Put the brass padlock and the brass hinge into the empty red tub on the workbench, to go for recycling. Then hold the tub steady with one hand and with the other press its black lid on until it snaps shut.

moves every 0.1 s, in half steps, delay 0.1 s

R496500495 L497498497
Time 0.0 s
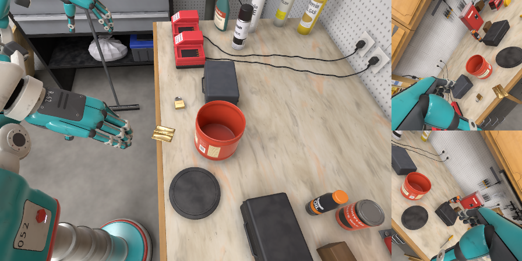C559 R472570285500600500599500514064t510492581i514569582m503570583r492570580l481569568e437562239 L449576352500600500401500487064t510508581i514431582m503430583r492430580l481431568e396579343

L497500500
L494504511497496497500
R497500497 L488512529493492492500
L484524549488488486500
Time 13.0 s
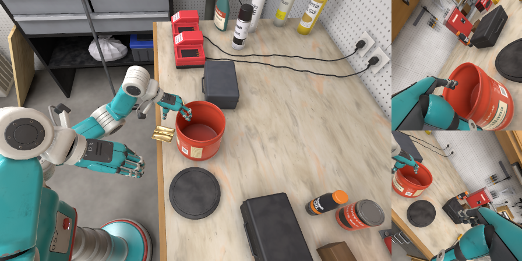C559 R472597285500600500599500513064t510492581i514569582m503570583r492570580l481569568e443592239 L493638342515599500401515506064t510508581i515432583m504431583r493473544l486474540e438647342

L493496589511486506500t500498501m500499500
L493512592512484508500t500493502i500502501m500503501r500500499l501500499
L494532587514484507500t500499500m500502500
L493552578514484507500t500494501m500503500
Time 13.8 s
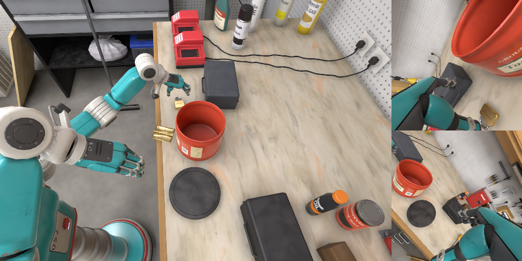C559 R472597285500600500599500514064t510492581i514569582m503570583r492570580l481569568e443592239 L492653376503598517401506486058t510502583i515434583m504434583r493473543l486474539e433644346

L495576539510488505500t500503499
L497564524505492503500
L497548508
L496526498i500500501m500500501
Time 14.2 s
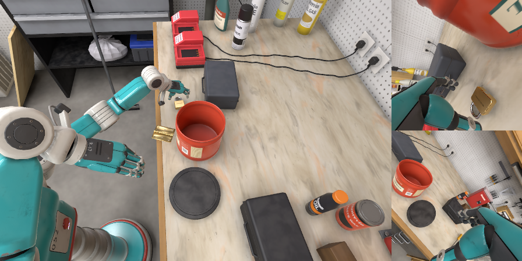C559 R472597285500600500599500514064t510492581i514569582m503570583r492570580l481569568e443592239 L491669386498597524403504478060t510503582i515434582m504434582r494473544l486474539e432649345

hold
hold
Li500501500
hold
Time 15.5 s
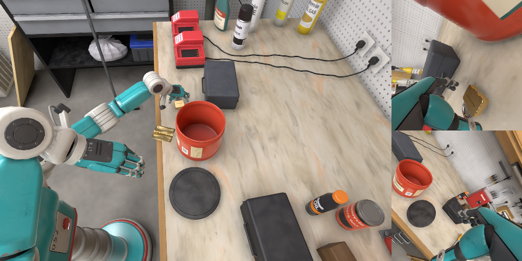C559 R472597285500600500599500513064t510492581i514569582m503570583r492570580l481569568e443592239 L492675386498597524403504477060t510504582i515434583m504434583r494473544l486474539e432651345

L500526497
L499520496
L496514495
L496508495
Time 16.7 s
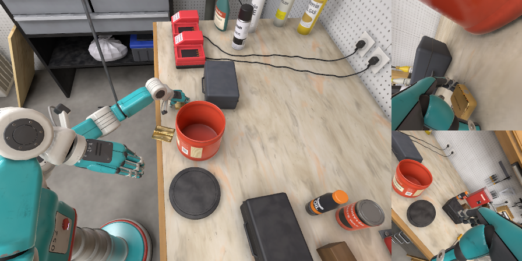C559 R472597285500600500599500514064t510492581i514569582m503570583r492570580l481569568e443592239 L492681386497597524403503477057t509503582i516435582m504439583r494473544l486474539e433653343

Lt501493500i500507500m500505500
L496504498i500507500m500505500
Lm500505500
Lt502493500i500507500m500505500
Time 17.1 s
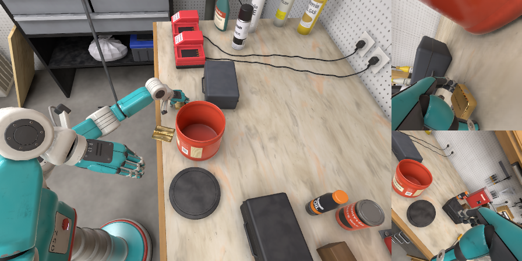C559 R472597285500600500599500513064t510492581i514569582m503570583r492570580l481569568e443592239 L492681386497597524403503477049t508500582i515440582m504444582r494473544l486474539e433653343

Li500507500m500505500
L497504497t502493501i500507501m500505500
Lt502493501i500507501m500505500
Lm500505500
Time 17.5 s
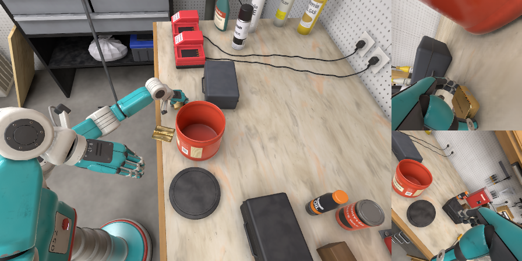C559 R472597285500600500599500513064t510492581i514569582m503570583r492570580l481569568e443592239 L492681386497597524403503477043t508498582i515442582m504450583r494473544l486474539e433653343

Lt502499500m501500500
Lt502500500i501502500m500499500
Lt502489500i500505500m500505498r500500499
Lt503478498i500510499m499511496r500500498l500500499
Lt503470495i499515499m500514495l500500498
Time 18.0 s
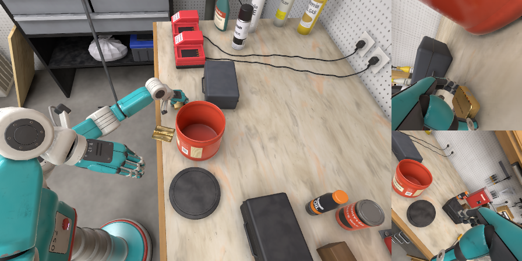C559 R472597285500600500599500513064t510492581i514569582m503570583r492570580l481569568e443592239 L492681386498597525403504477042t508498582i515443583m504450583r494473544l486474539e433653343

L495502497t504471495i500515498r500500498
L496484498t504471493m500517494r500500498
L496462498m499519493l501500498
L496448495t501476495i499507499m498518494r500500498
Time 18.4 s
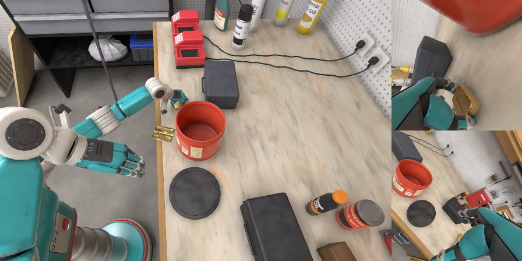C559 R472597285500600500599500513064t510492581i514569582m503570583r492570580l481569568e443592239 L492680386497597524403503477035t509495582i515449582m505450583r494473541l486474537e433652344

L495450491t500480497i499505500m498516495
L495468491t501477496i499506499m498517494r500500498l500500499
L496486495t501474494i500508498m499518493
Lt501471493i500509498m499519492
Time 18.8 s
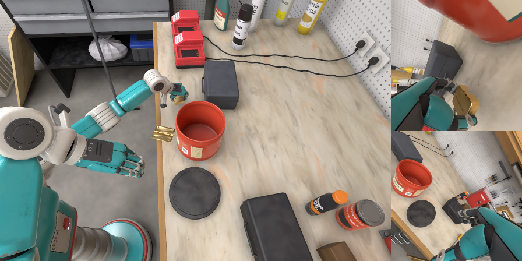C559 R472597285500600500599500514064t510492581i514569582m503570583r492570580l481569568e443592239 L492671386497597524403503477036t510495582i515449583m504451583r494474539l487474535e433649344

Lr500499499l500499499
L496494493
L499476477497496500500t500471493
L504454462493492501500
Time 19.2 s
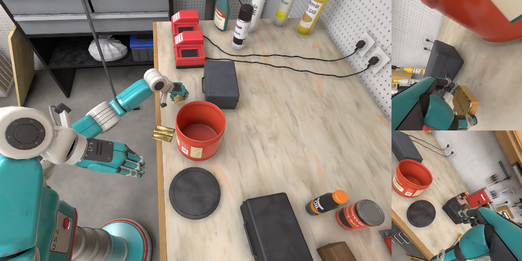C559 R472597285500600500599500513064t510492581i514569582m503570583r492570580l481569568e443592239 L492671386497597524403503477035t510495582i515450582m504451583r494473538l486474534e434649344

L508436448489490502500
L511422440486488505500
L511416437484486503500
L511416434484486503500
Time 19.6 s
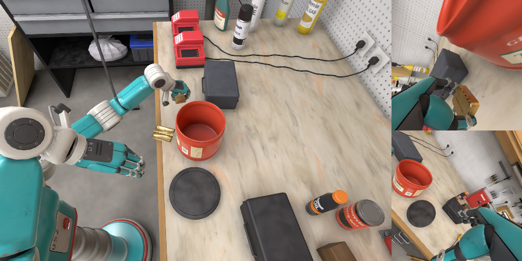C559 R472597285500600500599500513064t510492581i514569582m503570583r492570580l481569568e443592239 L494659377494598517405499470035t508495582i515450582m504451583r494473538l486473534e437645343

L511418434484486503500
L513420433483484505500
L515430429478482506500
L513444427477480507500
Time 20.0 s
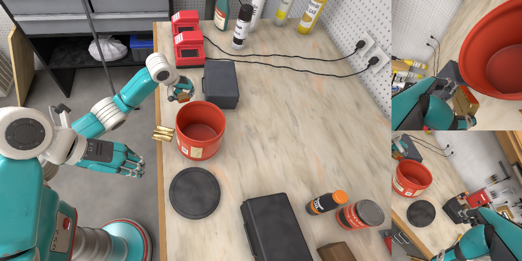C559 R472597285500600500599500513064t510492581i514569582m503570583r492570580l481569568e443592239 L498641363490599503409492460035t508495582i515450582m504451583r494473538l486473534e445634337

L512464431474478507500
L510480435474476507500
L510494441474476507500
L508506445474476507500
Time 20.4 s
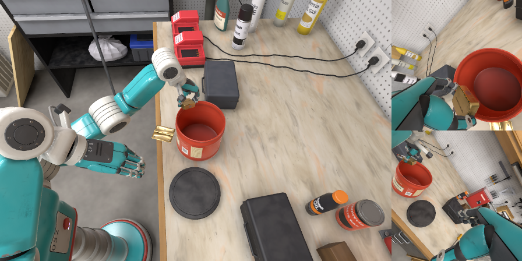C559 R472597285500600500599500513064t510492581i514569582m503570583r492570580l481569568e443592239 L501633349486598483417479448035t508495582i515450582m504451583r494473538l486473534e450622328

L508522448474478507500
L509538455476480505500
L509562476484486503500
L509580498
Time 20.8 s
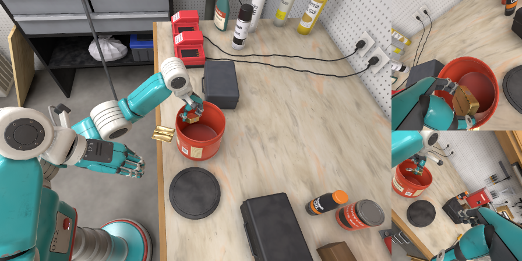C559 R472597285500600500599500513064t510492581i514569582m503570583r492570580l481569568e443592239 L505637338486592463428464441035t508495582i515450582m504451583r494473538l486473534e452623324

L508588509
L508588509
L507582508
L507574508
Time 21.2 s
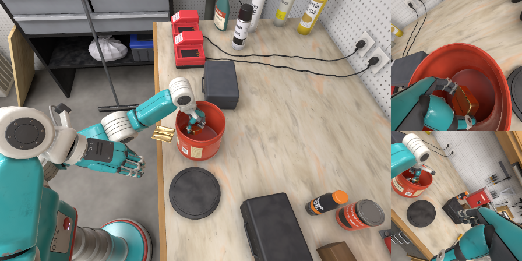C559 R472597285500600500599500513064t510492581i514569582m503570583r492570580l481569568e443592239 L508655340486590460430462440035t508495582i515450582m504451583r494473538l486473534e453637326

L504560505
L501546502
L500538503
L498532501t501478496i499506499m500515495
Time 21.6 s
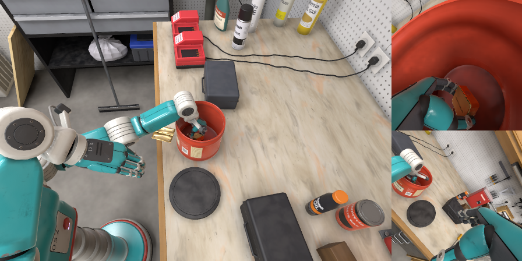C559 R472597285500600500599500513064t510492581i514569582m503570583r492570580l481569568e443592239 L510669341486591460430462440035t508495582i515450582m504451583r494473538l486473534e453642326

L496518498t500492500i500502500m500505499
Lt500501500i500499500m500499500
Lt500503500i500497500m500497500
Lt500505500i500495500m500495500
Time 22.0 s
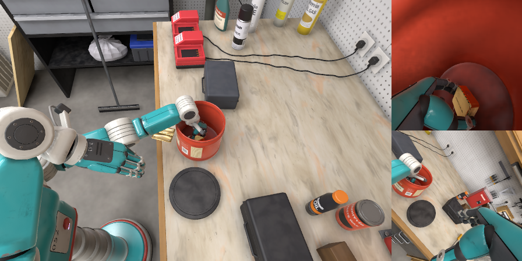C559 R472597285500600500599500513064t510492581i514569582m503570583r492570580l481569568e443592239 L511673342486591460430463440037t508496582i515449583m504449584r494473538l486473534e453642325

Lt501508499i500490500m500487498r500500501l500500502
Lt502503500m500490499r500501504l500501502
Lt502500500m500494499l500500503
L492494494l500500503
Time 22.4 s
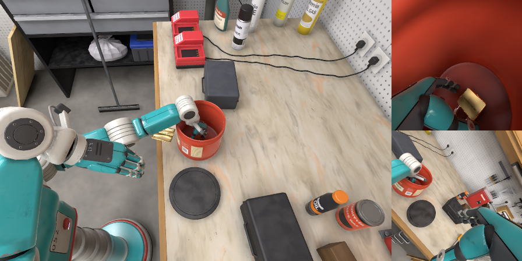C559 R472597285500600500599500513064t510492581i514569582m503570583r492570580l481569568e443592239 L511673342486591460430463440054t509503582i515440583m504438583r494473539l486474535e453641325

L489474491m500501500r500500502l500500502
L487452488t500499500
L481430485l500500501
L478414484r500500501
